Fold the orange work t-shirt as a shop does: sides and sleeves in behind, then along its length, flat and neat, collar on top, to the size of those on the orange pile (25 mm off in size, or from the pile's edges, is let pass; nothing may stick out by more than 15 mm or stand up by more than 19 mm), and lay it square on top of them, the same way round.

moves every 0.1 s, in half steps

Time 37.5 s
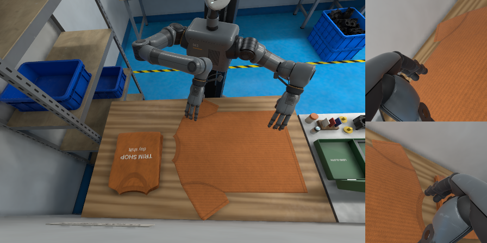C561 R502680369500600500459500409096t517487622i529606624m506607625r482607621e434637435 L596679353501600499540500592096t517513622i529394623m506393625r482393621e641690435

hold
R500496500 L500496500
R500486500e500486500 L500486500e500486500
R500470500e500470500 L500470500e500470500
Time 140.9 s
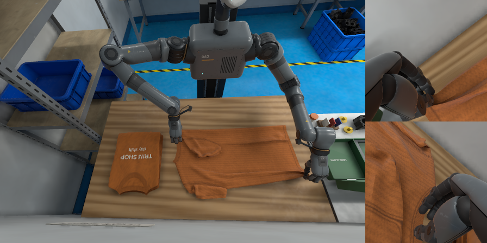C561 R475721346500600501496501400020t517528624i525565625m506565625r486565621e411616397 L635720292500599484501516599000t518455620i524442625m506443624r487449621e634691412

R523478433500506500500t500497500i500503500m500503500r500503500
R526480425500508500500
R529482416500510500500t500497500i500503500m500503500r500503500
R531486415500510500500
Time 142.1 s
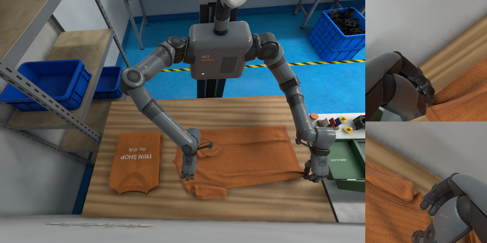C561 R493716295500600500474500403037t517520624i526574625m506574625r485574621e437620365 L636720292500599484501516599000t518455620i524442625m506443624r487449621e634691412

R521502434496510501500t500498500i500501500m500501500r500502500
R520502439496512501500
R518504443496512501500
R516504447496510501500
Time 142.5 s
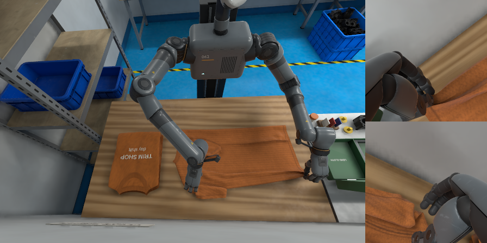C561 R497717282499600498466498406040t517519624i526574625m506575625r485575621e447625359 L636720292500599484501516599000t518455620i524442625m506443624r487449621e634691412

R512508454496510501500
R509514459496510501500
R507518464496510501500
R507518469496510501500
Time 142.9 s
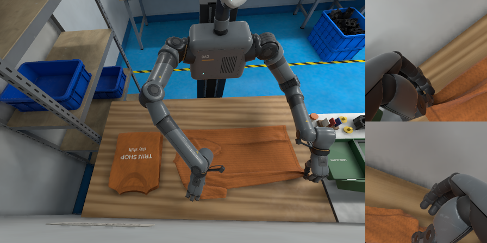C561 R499720273498600496459496409040t517519624i526574625m506575625r485575621e455631355 L636720292500599484501516599000t518455620i524442625m506443624r487449621e634691412

R505514479496508501500
hold
hold
hold
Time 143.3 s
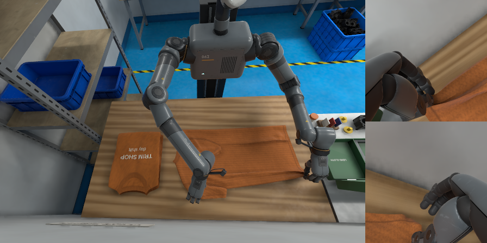C561 R499722271498600495457494410040t517519624i526574625m506575625r485575621e458633354 L636720292500599484501516599000t518455620i524442625m506443624r487449621e634691412

hold
hold
R497504497499502501500t500501500r500499500
R493508495494506503500t501500500r500499500
R492514494494510503500r500499500
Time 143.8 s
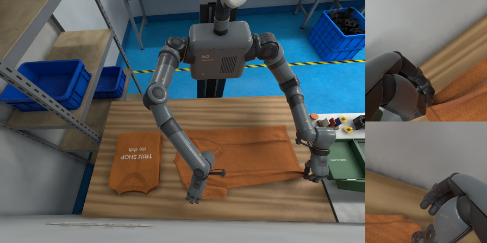C561 R499723270497600493455492411039t517519624i526574625m506575625r485575621e459634354 L636720292500599484501516599000t518455620i524442625m506443624r487449621e634691412

R492518494496510501500r500501500
R494522497497508503500r500501500
R496522498499506501500t499500500
R497520500
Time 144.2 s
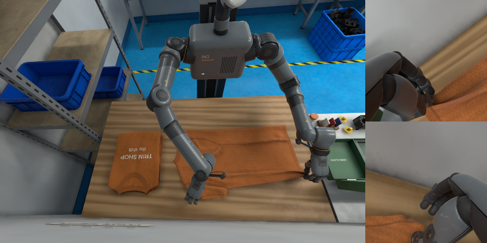C561 R497726269495599491450490414039t517519624i526574625m506575625r485575621e462637354 L636720292500599484501516599000t518455620i524442625m506443624r487449621e634691412

R499518501500502500500
R499512501
hold
hold
